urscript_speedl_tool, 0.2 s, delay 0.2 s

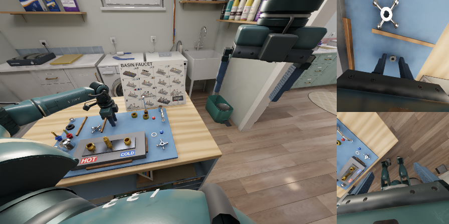R 180 135 232, 0 100 0, 94 0 -33, 110. L -311 464 449, 0 100 0, -19 0 98, 34. Base. Camera 492, 0 66 76, 100 0 0

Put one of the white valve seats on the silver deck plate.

speedl(in_tool([0.000, 0.000, 0.000, 0.00, 0.00, 0.00]), a=5) # right
rq_move(0) # right
speedl(in_tool([0.000, 0.000, 0.000, 0.00, 0.00, 0.00]), a=5) # left
rq_move(225) # left
set_base([0.000, 0.000, 0.00])
